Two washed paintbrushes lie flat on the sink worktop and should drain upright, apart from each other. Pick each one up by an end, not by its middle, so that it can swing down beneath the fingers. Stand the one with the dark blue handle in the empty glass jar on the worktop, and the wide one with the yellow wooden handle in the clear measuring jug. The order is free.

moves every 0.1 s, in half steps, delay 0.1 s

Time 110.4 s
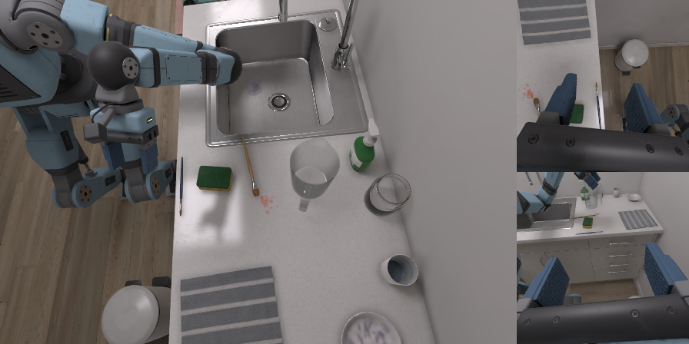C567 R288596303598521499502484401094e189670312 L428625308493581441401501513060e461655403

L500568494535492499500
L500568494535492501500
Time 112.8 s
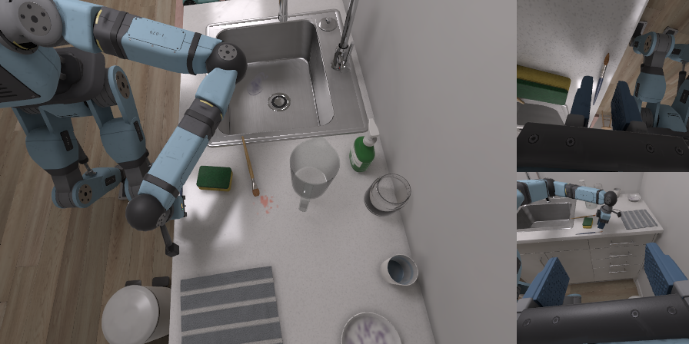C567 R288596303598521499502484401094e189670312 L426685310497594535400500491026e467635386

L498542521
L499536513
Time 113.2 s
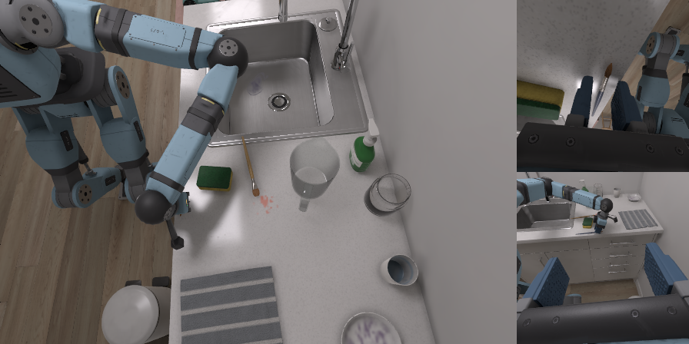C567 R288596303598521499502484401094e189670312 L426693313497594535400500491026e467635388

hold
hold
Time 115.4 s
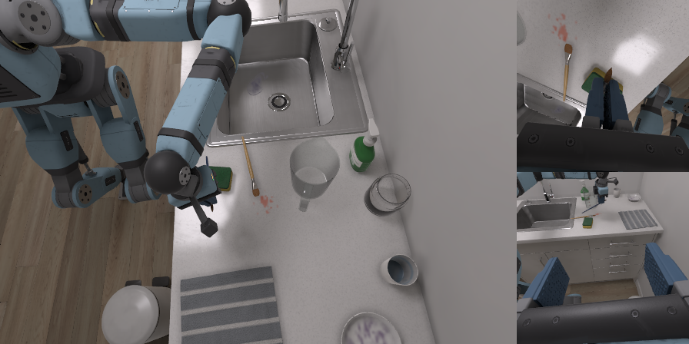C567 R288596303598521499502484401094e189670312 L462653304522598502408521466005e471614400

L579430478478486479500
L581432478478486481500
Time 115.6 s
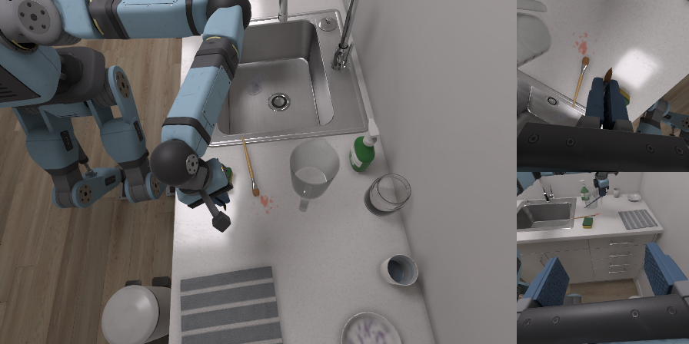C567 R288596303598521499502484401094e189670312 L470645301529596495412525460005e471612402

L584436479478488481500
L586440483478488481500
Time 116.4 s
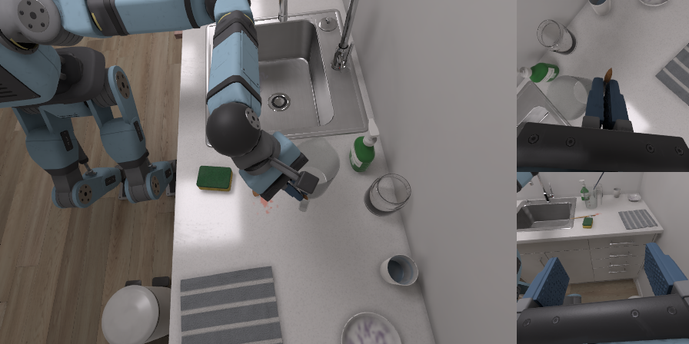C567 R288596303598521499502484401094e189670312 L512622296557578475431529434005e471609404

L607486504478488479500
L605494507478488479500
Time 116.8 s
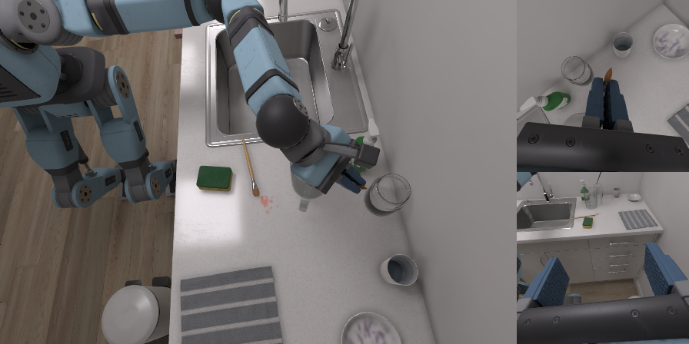C567 R288596303598521499502484401094e189670312 L536620298571564469443526422005e471608405

L604514515478488481500
L596518517480488481500
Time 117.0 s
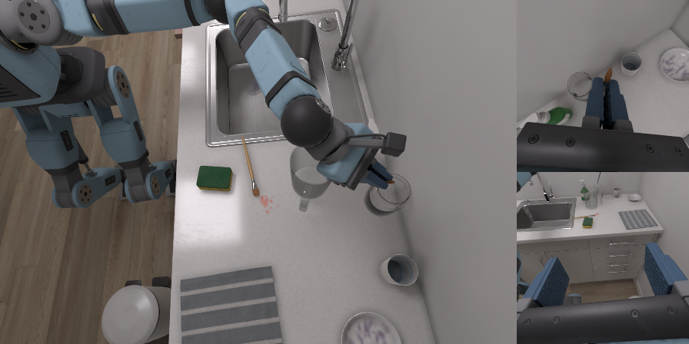C567 R288596303598521499502484401094e189670312 L548621300577556468448523418005e471609405

L585522516481488484500
L568522513486492487500
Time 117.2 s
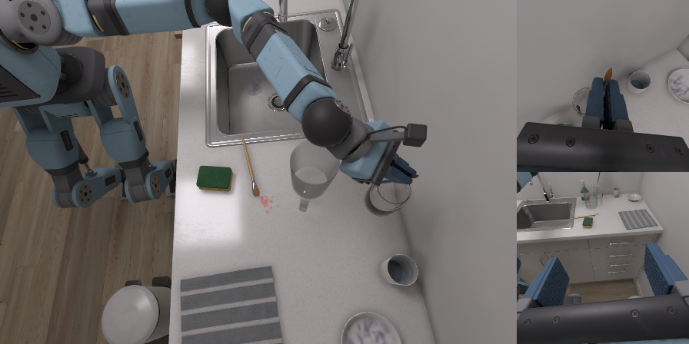C567 R288596303598521499502484401094e189670312 L558623302581548468454520414005e471610404

L550518509492496492500
L529512507
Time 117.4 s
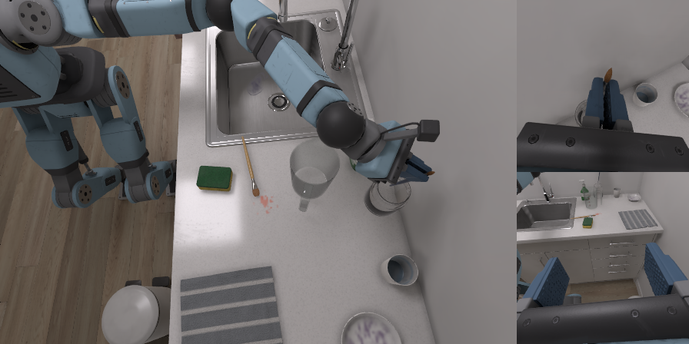C567 R289596303598521499502484401094e189670312 L564625303584545468456519412005e471612402

L509506504
hold
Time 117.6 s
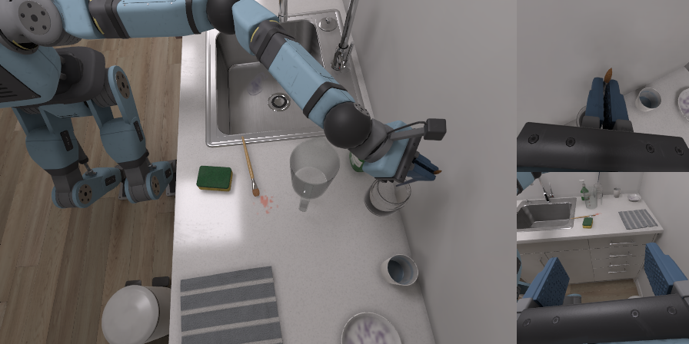C567 R289596303598521499502484401094e189670312 L565626304584544468456519412005e471612402

hold
hold
hold
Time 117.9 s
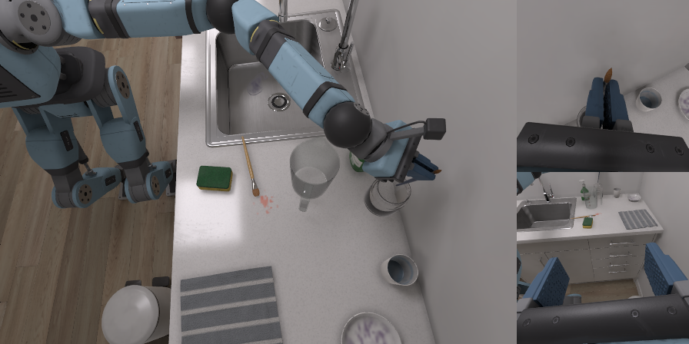C567 R288596303598521499502484401094e189670312 L565626304584544468456519412005e471612402

L501516498
L501534498
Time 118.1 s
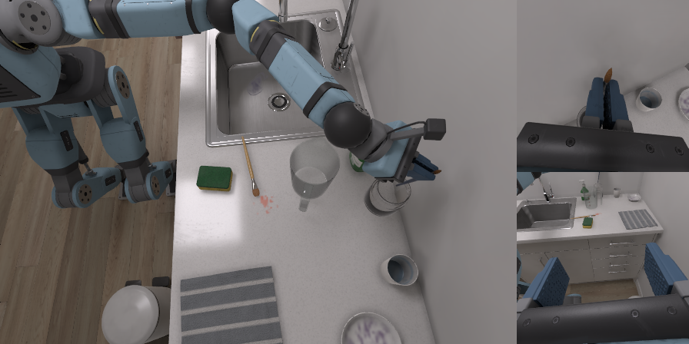C567 R288596303598521499502484401094e189670312 L565627303584544468456519412005e471613402

L501554498499500498500
L501566498
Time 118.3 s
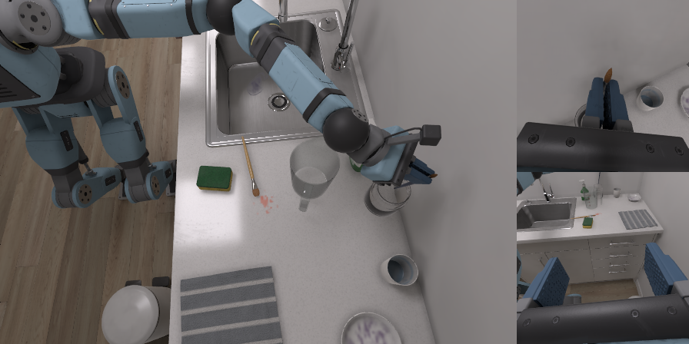C567 R288596303598521499502484401094e189670312 L565633303584544468456519412005e471613402

L501578498
L501582498499500498500
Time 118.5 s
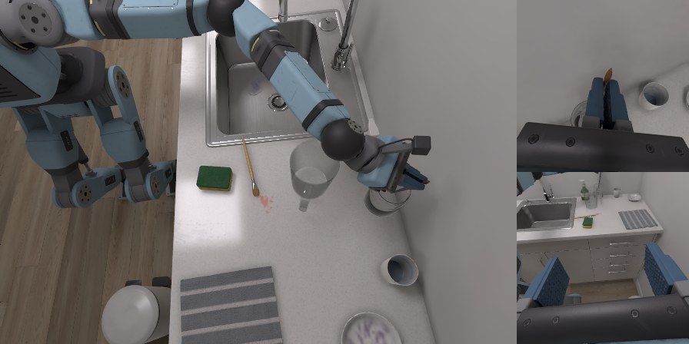C567 R288596303598521499502484401094e189670312 L565642303584543467456519412005e471615401

L501576496
L499562498
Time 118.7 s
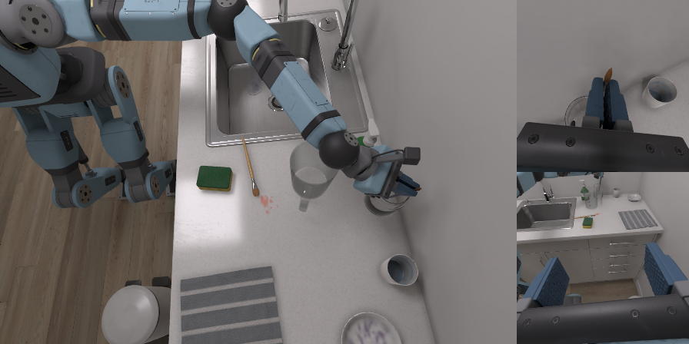C567 R288596303598521499502484401094e189670312 L565650302584543467456519412005e471617400

L500544500
L500526500
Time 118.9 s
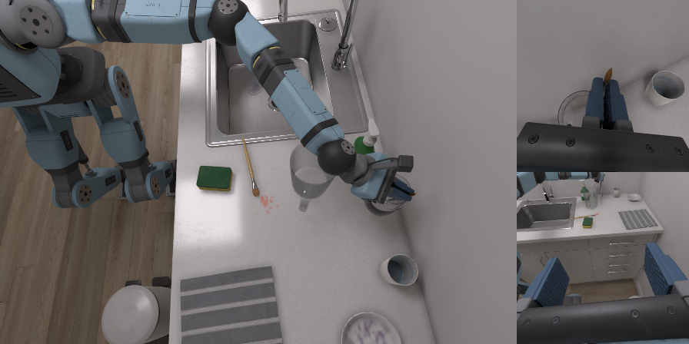C567 R289596303598521499502484401094e189670312 L566656302584543467456519412005e471619399

L499512498
hold
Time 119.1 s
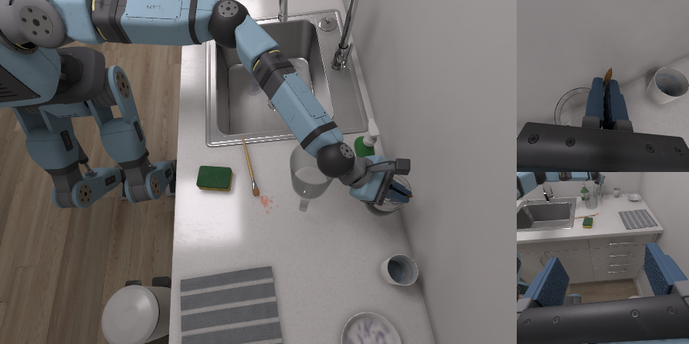C567 R288596303598521499502484401094e189670312 L565657302584543467456519412005e471620399

L500502500
hold
L500502500499500502537
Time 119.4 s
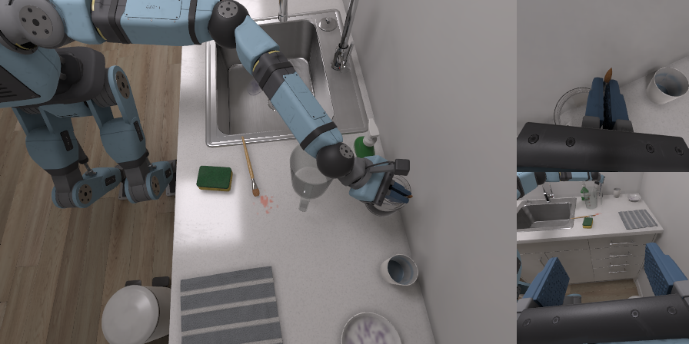C567 R288596303598521499502484401094e189670312 L565657302584542467456519412005e471620399

hold
L500502500500500500500
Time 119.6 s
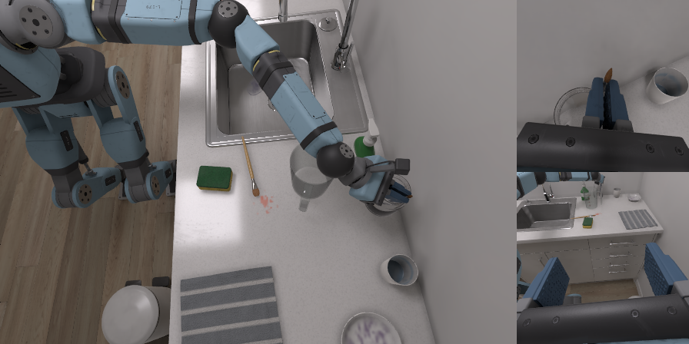C567 R288596303598521499502484401094e189670312 L565657302584543467456518412006e471620399

hold
hold
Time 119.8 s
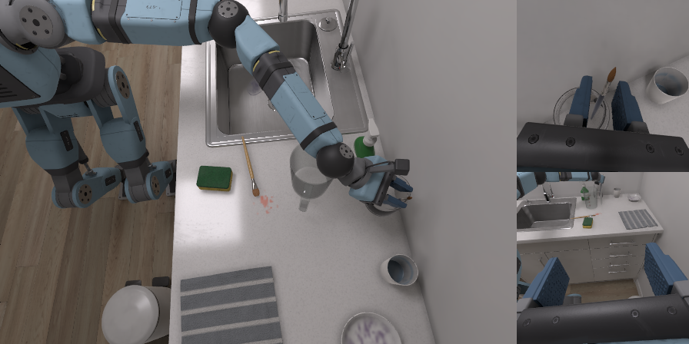C567 R288596303598521499502484401094e189670312 L565657302584543467456519412042e471620399

hold
L498498501
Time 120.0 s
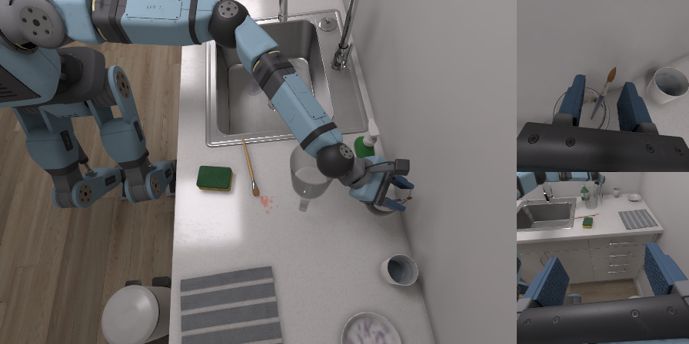C567 R288596303598521499502484401094e189670312 L565657302584543467456519412042e471620399

L487488506
L474476511502500501500
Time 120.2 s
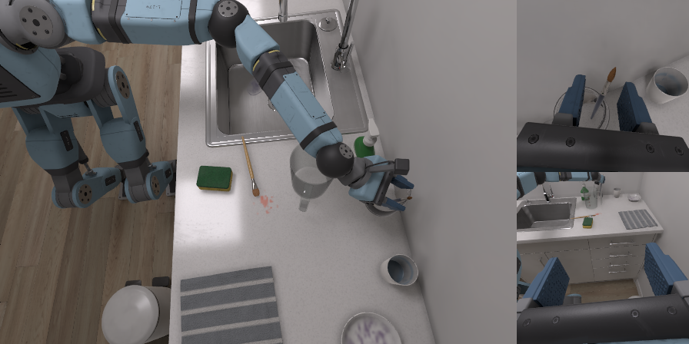C567 R289596303598521499502484401094e189670312 L564656303584543467456519412042e471618400

L457462516506506509500
L438456517512512513500
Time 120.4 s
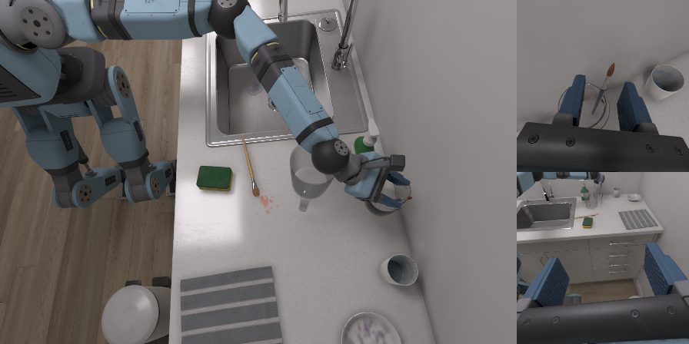C567 R289596303598521499502484401094e189670312 L560652304583546467454519413042e471612404

L424458517517516518500e497430549
L412466512523518523500e493436541
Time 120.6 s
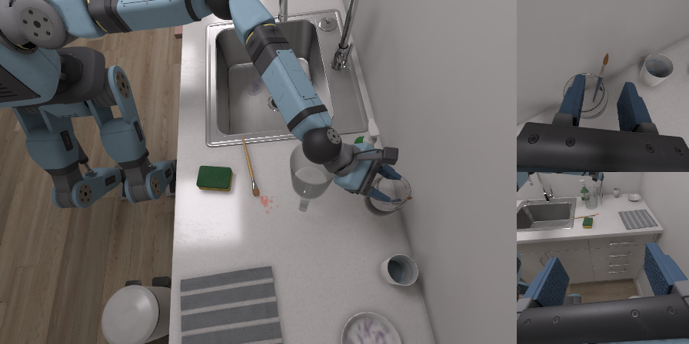C567 R288596303598521499502484401094e189670312 L551647306578553465448522417042e471603410

L406476505523518523500e492444531
L401484500523520523500e492458525
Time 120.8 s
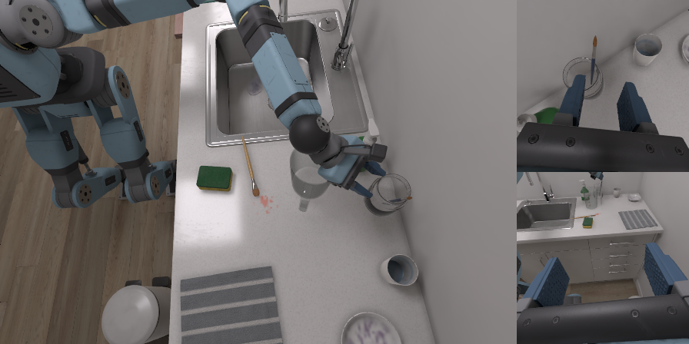C567 R288596303598521499502484401094e189670312 L541645307570562465441524423042e470597413

L398484499523520525500
L399484501523520525500
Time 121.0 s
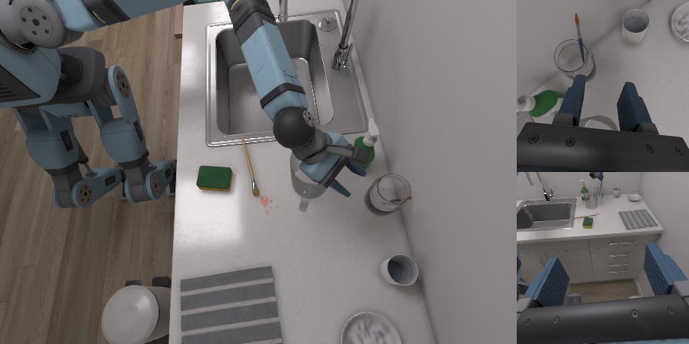C567 R288596303598521499502484401094e189670312 L529643307562571466433525430042e469593416

L399486501521520525500
L399492501521520525500
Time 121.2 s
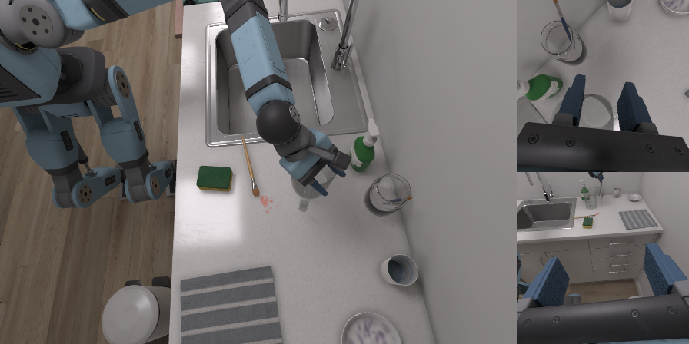C567 R288596303598521499502484401094e189670312 L518641307553579468426524437042e468590418

L399508503523520523500
L402524506523520523500
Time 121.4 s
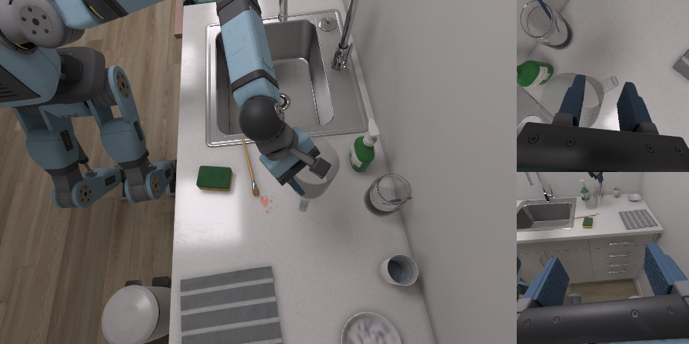C567 R288596303598521499502484401094e189670312 L507642307543585471419522445042e468589418

L411546510523520525500
L425566514523520525500
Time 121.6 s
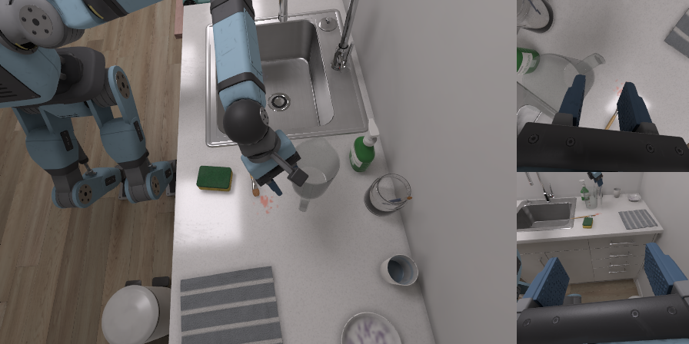C567 R288596303598521499502484401094e189670312 L497646308533591476414519453042e468589418

L442582516521520523500
L455590516521520523500
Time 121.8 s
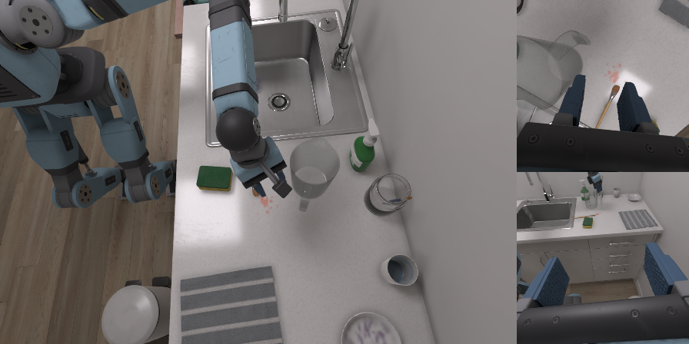C567 R288596303598521499502484401094e189670312 L490655310524595481409515461042e469591416

L464594518523520525500
L470592519523518523500
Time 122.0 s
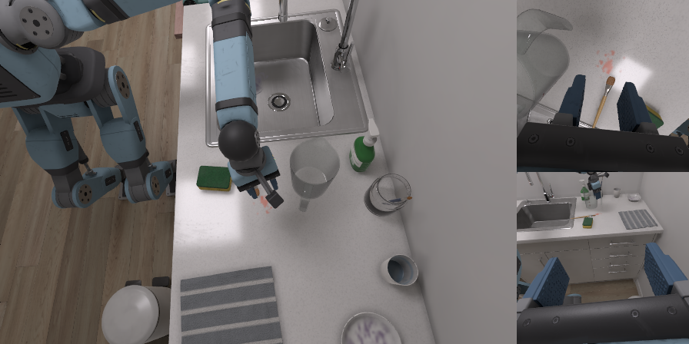C567 R288596303598521499502484401094e189670312 L486665312513598488405509470042e469595414

L476588519520516519500
L478578516515514517500
